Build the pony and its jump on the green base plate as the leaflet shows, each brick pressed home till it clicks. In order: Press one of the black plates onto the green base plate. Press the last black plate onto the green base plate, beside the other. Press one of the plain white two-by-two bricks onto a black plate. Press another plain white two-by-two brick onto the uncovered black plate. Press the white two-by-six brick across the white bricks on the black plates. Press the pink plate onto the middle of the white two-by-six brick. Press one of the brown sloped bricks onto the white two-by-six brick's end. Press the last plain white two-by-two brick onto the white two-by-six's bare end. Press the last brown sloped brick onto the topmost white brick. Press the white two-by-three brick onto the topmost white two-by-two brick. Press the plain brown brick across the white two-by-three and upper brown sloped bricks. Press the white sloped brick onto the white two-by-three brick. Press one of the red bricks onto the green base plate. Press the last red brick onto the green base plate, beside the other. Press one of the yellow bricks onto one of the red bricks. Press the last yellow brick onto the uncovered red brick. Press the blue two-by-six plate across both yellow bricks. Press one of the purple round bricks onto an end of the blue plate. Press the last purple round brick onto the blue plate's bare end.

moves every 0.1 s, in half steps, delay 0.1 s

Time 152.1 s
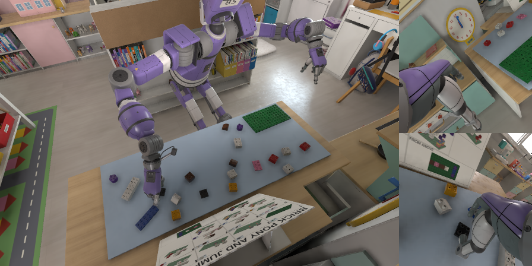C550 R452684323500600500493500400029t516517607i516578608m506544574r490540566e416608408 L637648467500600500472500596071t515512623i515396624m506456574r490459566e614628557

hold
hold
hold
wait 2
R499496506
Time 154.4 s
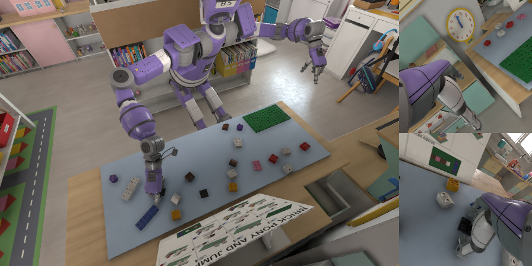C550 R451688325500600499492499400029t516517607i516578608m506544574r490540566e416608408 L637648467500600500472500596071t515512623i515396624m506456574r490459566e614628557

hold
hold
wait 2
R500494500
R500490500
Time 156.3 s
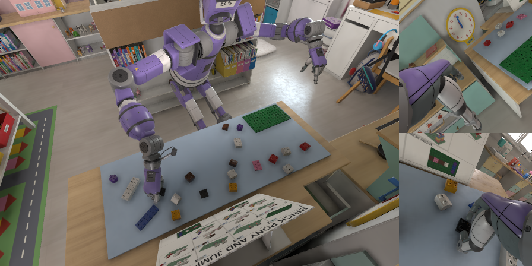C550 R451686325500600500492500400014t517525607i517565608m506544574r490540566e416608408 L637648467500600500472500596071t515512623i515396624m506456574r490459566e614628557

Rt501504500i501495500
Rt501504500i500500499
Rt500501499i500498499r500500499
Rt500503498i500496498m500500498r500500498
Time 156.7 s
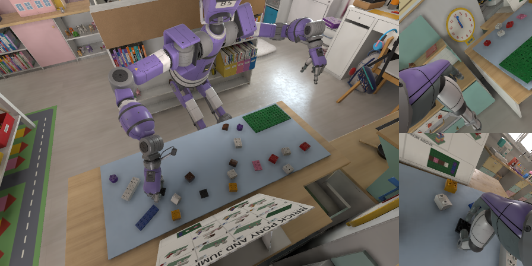C550 R451686325500600500492500400010t517529607i518563607m506544574r490540566e416608408 L637648467500600500472500596071t515512623i515396624m506456574r490459566e614628557

Rt500505497i501493497m500500497r500500497
Rt500501500i500499500m500500501r500500501
Rm500500502r500500501
R500496500t501503499i501496499m500500499r500501500
R502478502t501506498i501494498m500500497r500500497
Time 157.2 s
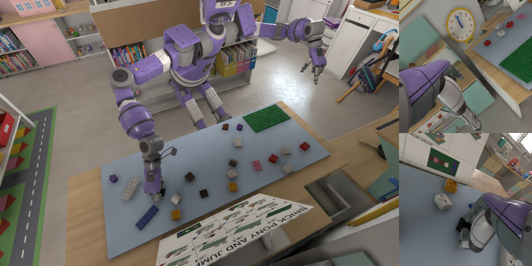C550 R451686325500600500492500400008t517529606i518561607m506544574r490540565e416608408 L637648467500600500472500596071t515512623i515396624m506456574r490459566e614628557

R509460507i501494497m500500497r500500497
R532460525500496500500t500506497i501492497m500500497r500500497
R558468544500494500500m500500497r500500497
R574482556500492500500t500506497m500500497
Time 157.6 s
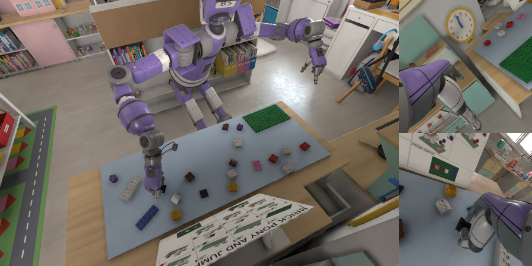C550 R456679329500600500493500400007t518530607i518561608m506544570r490541562e414606411 L637648467500600500472500596071t515512623i515396624m506456574r490459566e614628557

R585492562500492500500m500500497r500501497
R589498567502492500500
R588500569502490500500i502492496m500500497r500501497
R587498566500490500500
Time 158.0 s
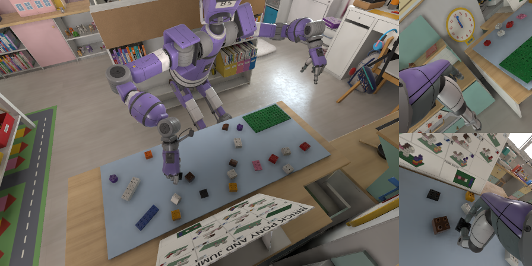C550 R474677342500600500499500400007t518530607i518561609m506544566r490542558e415606409 L637648467500600500472500596071t515512623i515396624m506456574r490459566e614628557

R587498566500490500500
R587500566502490500500m500501498r500501499
R585500564502490500500
R587498566500488500500t500505497i501493496r500501499
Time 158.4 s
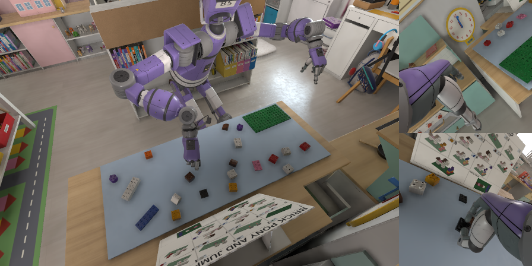C550 R492676357500600500507500400008t518530607i518562609m506544563r490542556e422609403 L637648467500600500472500596071t515512623i515396624m506456574r490459566e614628557

R587498566500488500500i501492496e556514456
R585500566500490500500i501493496
R589498567500490500500i501492495
R588500569502490500500t499506497
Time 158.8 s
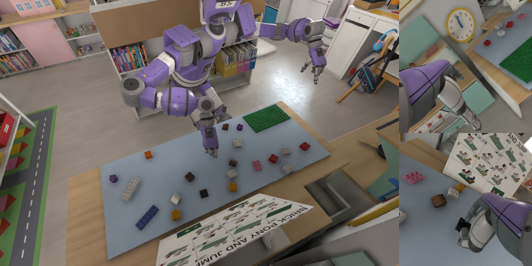C550 R511676372500600499515499401008t518530607i518561609m506545563r490543556e436613393 L637648467500600500472500596071t515512623i515396624m506456574r490459566e614628557

R585498566502488500500
R583498564500488500500
R585498564500490500500t500506497e604518472
R587500566500490500500e611514477
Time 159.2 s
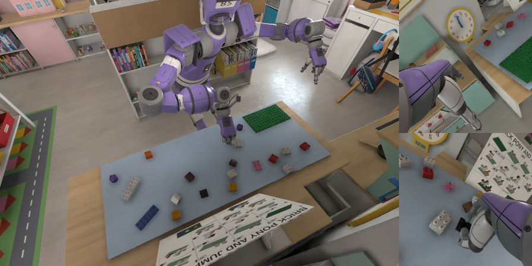C550 R530676386500600499523499403008t518530607i518561608m506545563r490543556e457618385 L637648467500600500472500596071t515512623i515396624m506456574r490459566e614628557

R587498566500490500500e611516487
R585498566500490500500e612518498
R587498566500490500500e612516506
R587498566500490500500e609514513
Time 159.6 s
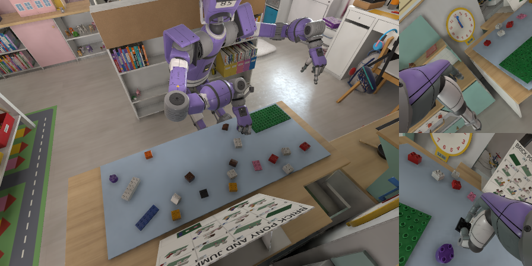C550 R549675400500600499530499405008t518530607i518561608m506545563r490543556e481622384 L637648467500600500472500596071t515512623i515396624m506456574r490459566e614628557

R587498566500490500500e606510521
R587498566500490498500e602510530
R585498566500490498500e597510538
R581500564500490500500e589506540
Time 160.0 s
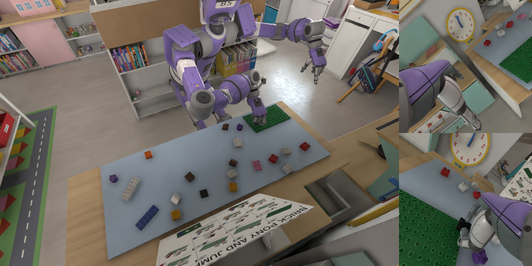C550 R568675415500600499537499407008t518530607i518561608m506545563r490543556e504624391 L637648467500600500472500596071t515512623i515396624m506456574r490459566e614628557

R579504561500492500500e584506546
R565514551500494498500e566510543
R547526538500494498500
R525532520
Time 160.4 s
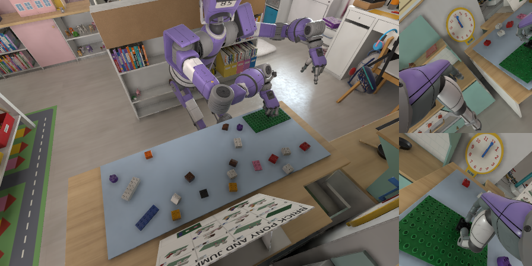C550 R583677427499600499542499409008t518530607i518561608m506545563r490543556e519626400 L637649467500600500472500596071t515512623i515396624m506456574r490459566e614628557

R509530506
R500520500
hold
hold
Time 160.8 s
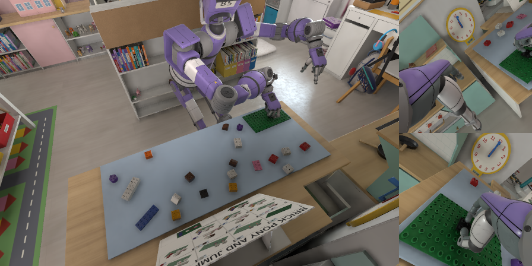C550 R586682429500600499543499410008t518530607i518561608m506545563r490543556e519628401 L637648467500600500472500596071t515512623i515396624m506456574r490459566e614628557

hold
R495502503500496500500
R493506505500494500500
R493508503
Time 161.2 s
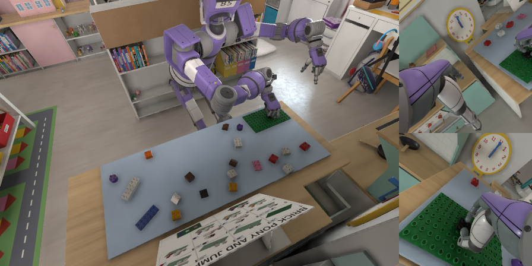C550 R585683429500600499545499411008t518530607i518561608m506545563r490543556e518629401 L637648467500600500472500596071t515512623i515396624m506456574r490459566e614628557

hold
R498504500
hold
R498502502
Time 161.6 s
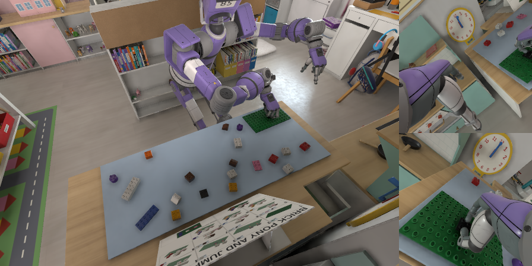C550 R584683429500600499546499411008t518530607i518562608m506545563r490543556e518629400 L637648467500600500472500596071t515512623i515396624m506456574r490459566e614628557

R499502504
R502502502
R504502501
R502502498
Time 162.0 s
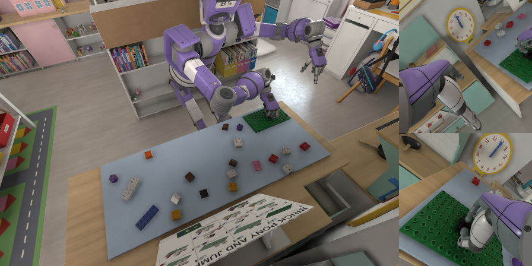C550 R584683430500600499546499411008t518530607i518562608m506545563r490543556e518629401 L637648467500600500472500596071t515512623i515396624m506456574r490459566e614628557

R501502496
hold
R498506498
R500512500
R500520500500500500500t499506497
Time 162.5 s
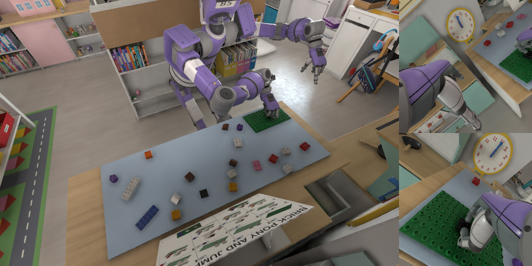C550 R584684430500600499546499411008t518530607i518562608m506545563r490543556e518630401 L637648467500600500472500596071t515512623i515396624m506456574r490459566e614628557

R500522498
R500520498
hold
Rt500506498i501492498
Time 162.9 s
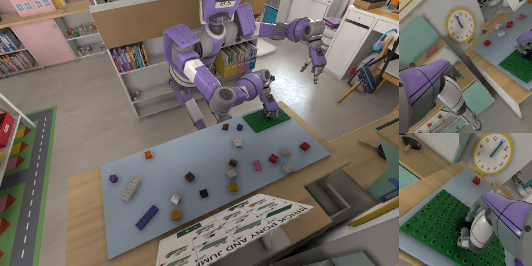C550 R584685430501600499546499411008t518530606i518562607m506545563r490543556e518630401 L637648467500600500472500596071t515512623i515396624m506456574r490459566e614628557

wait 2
R500510498t500503499i500496499e502496500
R500504498t500500499i500499500
R500500498t500499500i500501500
R500496500t500498500i500502500
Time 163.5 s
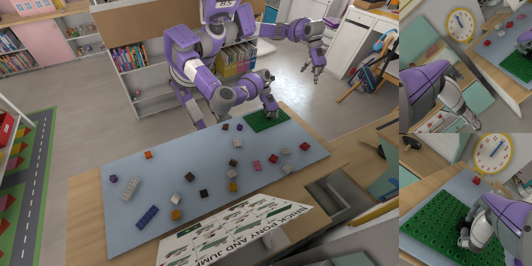C550 R584685430500600499546499411008t518530606i518562607m506545563r490543556e518629400 L637648467500600500472500596071t515512623i515396624m506456574r490459566e614628557

R500482498t500497500i500503500
R497470495t499496500i499504500m500500501r500500501
R481466477t499492500i499509500m500499505r500499505
R464470456500502500500t497490502i498512500m500498507
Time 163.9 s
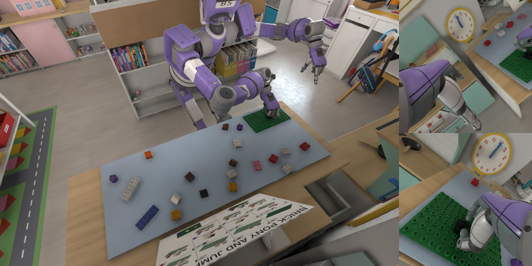C550 R584680429500600499546499411014t517526606i517566607m506545563r490543556e516627398 L637648467500600500472500596071t515512623i515396624m506456574r490459566e614628557

R449482439t498492500m500499507r500499505e436480457
R439494427500504500500t499496500m500500506r500499505e420480453
R434500421t501499499r500499505e413484460
R434502421502504502500t501499500m500500503r500499503e404488465
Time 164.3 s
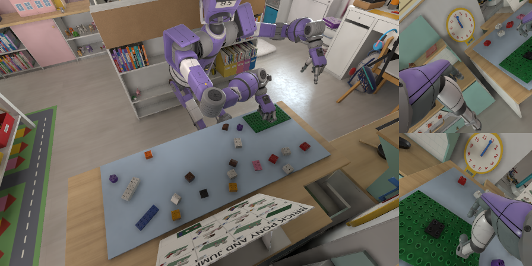C550 R572677414501600499544499410028t515517607i516577607m506543572r490541563e499623389 L637649467500600500472500596071t515512623i515396624m506456574r490459566e614628557

R436500421r500499502e403486472
R434502421500504500500e402484478
R434502421500504500500e403486487
R434502421500504500500e406488495
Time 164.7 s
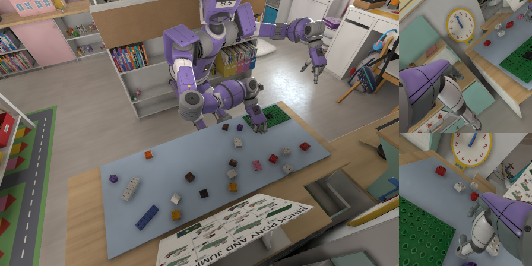C550 R557677397500600500541500409029t516516607i516577607m506543574r490540566e478620384 L637649467500600500472500596071t515512623i515396624m506456574r490459566e614628557

R434502419500504500500e405482499
R432502420500504500500
R434500421500504500500
R436500421500504500500
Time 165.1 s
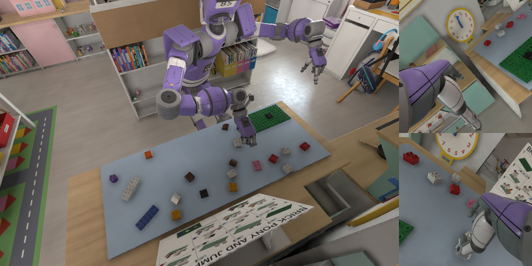C550 R543678380500600500539500408029t516516607i516577607m506543574r490540566e458617385 L637648467500600500472500596071t515512623i515396624m506456574r490459566e614628557

R436502421500506500500
R433502423e440482519
R434500421500504500500
R434500421500504500500
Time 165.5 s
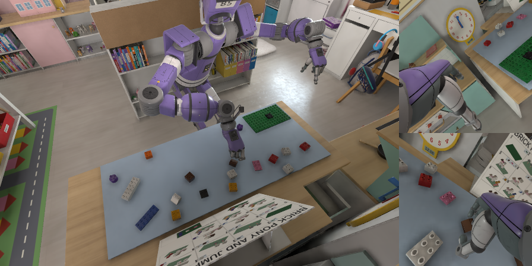C550 R528678362500600500536500407029t516516607i516577607m506543574r490540566e443613389 L637648467500600500472500596071t515512623i515396624m506456574r490459566e614628557

R434502421498504500500
R434502421498504500500
R432502418500504500500
R434500421500504500500
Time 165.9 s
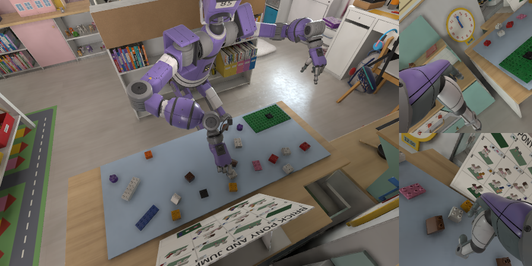C550 R514678344500600500533500406029t516516607i516577607m506543574r490540566e435612393 L637648467500600500472500596071t515512623i515396624m506456574r490459566e614628557

R437500425500504500500
R439504427500504500500
R447508437
R458514449498502500500e502496498
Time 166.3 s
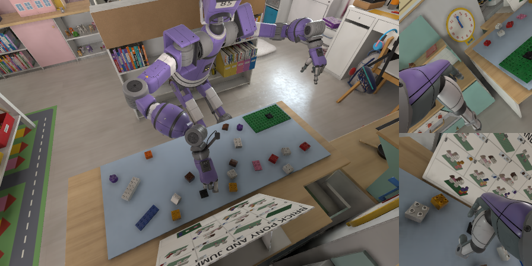C550 R500679328500600501531501405029t516516607i516577607m506543574r490540566e433612394 L637648467500600500472500596071t515512623i515396624m506456574r490459566e614628557

R474520470
R488524486
R496518497
hold
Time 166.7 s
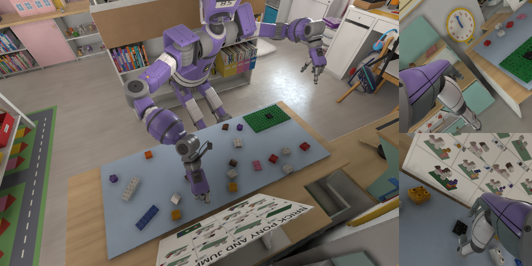C550 R495683323500600500530500405029t516516607i516577607m506543574r490540566e434612394 L637648467500600500472500596071t515512623i515396624m506456574r490459566e614628557

hold
R500502500
R502506500500502502500
R502510500
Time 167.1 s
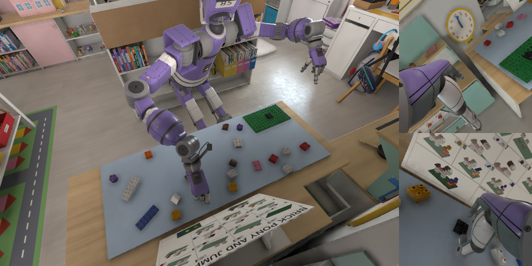C550 R495684323500600500530500405029t516516607i516577607m506543574r490540566e434612394 L637648467500600500472500596071t515512623i515396624m506456574r490459566e614628557

R502512500
R502510500
R502510500
R500512500
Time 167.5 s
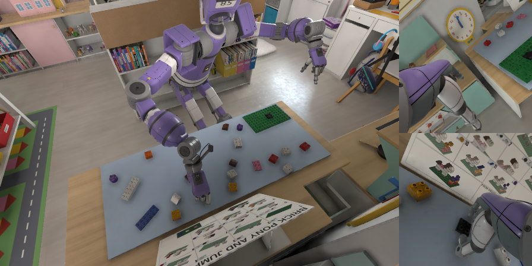C550 R496686323500600500529500404029t516516607i516577607m506543574r490540566e435613393 L637648467500600500472500596071t515512623i515396624m506456574r490459566e614628557

R500512500
R500512500
R500512500
R500500500
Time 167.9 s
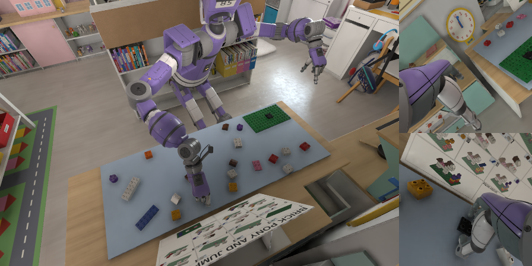C550 R496688323500600500529500404029t516516607i516577607m506543574r490540566e436614393 L637648467500600500472500596071t515512623i515396624m506456574r490459566e614628557

hold
hold
hold
hold
hold
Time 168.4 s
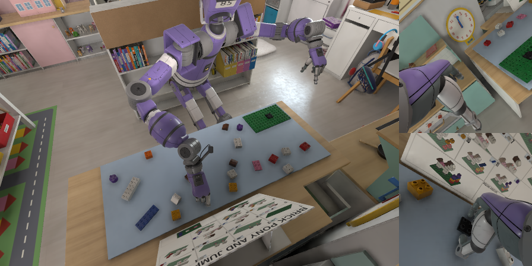C550 R496688323500600500529500404029t516516607i516577607m506543574r490540566e435614393 L637648467500600500472500596071t515512623i515396624m506456574r490459566e614628557

R500494500
R500490500
R500492500
hold
hold
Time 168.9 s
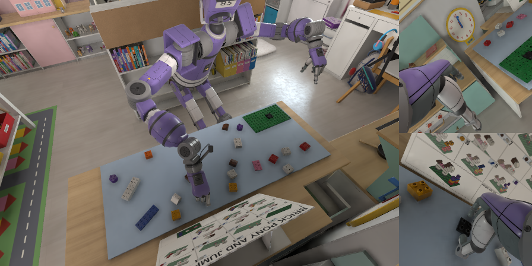C550 R496686323500600500529500404029t516516607i516577607m506543574r490540566e435613393 L637648467500600500472500596071t515512623i515396624m506456574r490459566e614628557

hold
R500500500500502500500t501505499i501495500
R498500500
Rt500505500i500495500
Ri500495500
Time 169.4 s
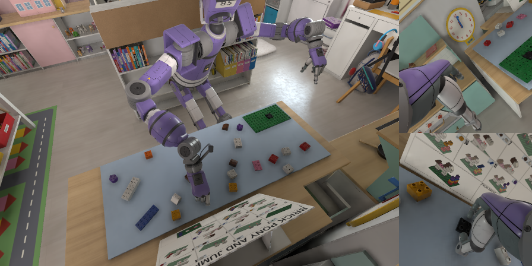C550 R496686323500600500529500404022t517521606i517572607m506543574r490540566e435613393 L637648467500600500472500596071t515512623i515396624m506456574r490459566e614628557

Rt500502500i500495500
Ri500495500
Rt501503500i501495500
Rt501503500i501495500
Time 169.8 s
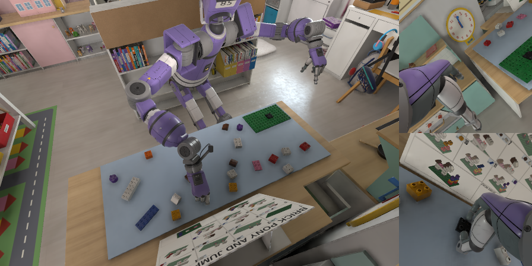C550 R496686323500600500529500404016t517524606i517566607m506543574r490540566e435613393 L637648467500600500472500596071t515512623i515396624m506456574r490459566e614628557

Rt500504500i500495500
Rt500504500i499501500
Rt500502500i500502500
Rt500501499i500498499r500500499
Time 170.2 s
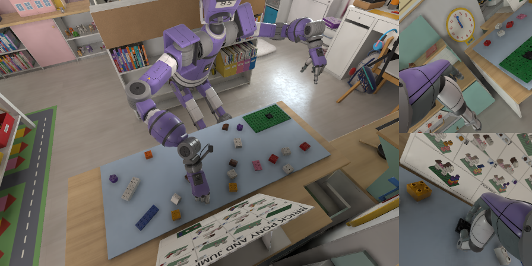C550 R496686323500600500529500404011t517528606i518565608m506543574r490540566e435613393 L637648467500600500472500596071t515512623i515396624m506456574r490459566e614628557

Rt500502498i501494498m500500497r500500497
Rt500501499i501496499
Rt500501500i500497500m500500497r500500497
Rm500500497r500500497
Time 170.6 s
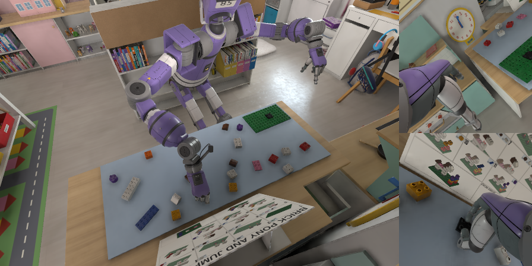C550 R496686323500600500529500404009t517528606i518561607m506543571r490540563e435613393 L637648467500600500472500596071t515512623i515396624m506456574r490459566e614628557

R502496500t500502500i500497500m500500497
R502480502m500500497r500501498
R507462507i501497499m500501498
R526458528i501496498r500501499
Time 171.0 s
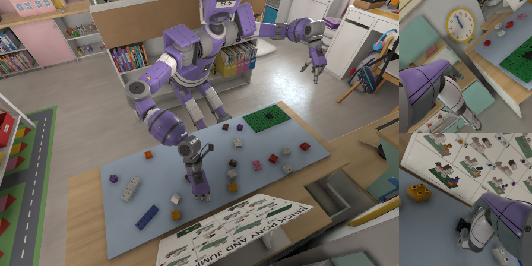C550 R496682323500600500529500404008t517529607i518561608m506543568r490541560e434612394 L637648467500600500472500596071t515512623i515396624m506456574r490459566e614628557

R549466550500498500500
R562480567
R567492573500498500500t500502499m500500499r500501499
R573498578500496498500t501503498i501495497
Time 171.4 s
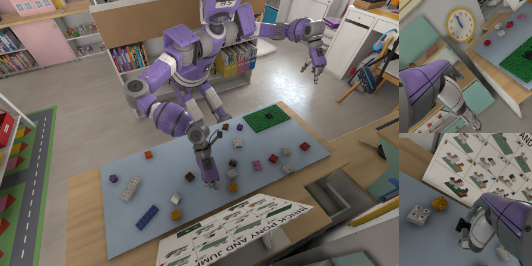C550 R509677337500600499530499405008t517529607i518561608m506544567r490542560e435612393 L637648467500600500472500596071t515512623i515396624m506456574r490459566e614628557

R573500578t501504498i501494497m500500498r500501498e529502484
R573500578502496500500m500501497r500501498e540502480
R571498576t500505497i501493497r500501498e546506479
R571500578502496500500e550510480
